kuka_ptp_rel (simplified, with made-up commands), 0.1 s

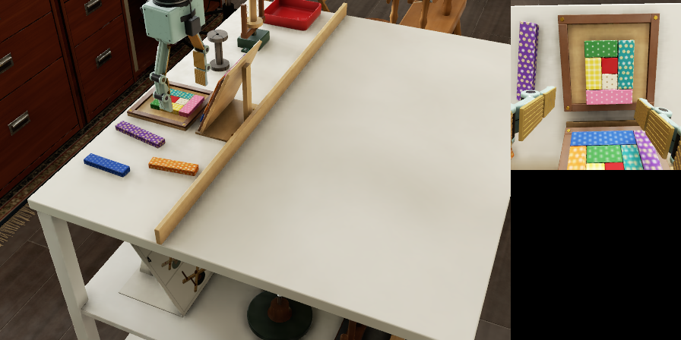R joints 7 61 66 0 52 -81, 1018 -121 874, 1 -1 -100, 97 -26 1, 124. Torso joints 160. Base. Camera -192 -751 1716, 73 27 -63, 33 -94 -2

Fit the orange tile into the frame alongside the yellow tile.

PTP_REL {A1 -0.13, A2 -1.12, A3 2.75, A4 0.03, A5 -1.69, A6 3.84}
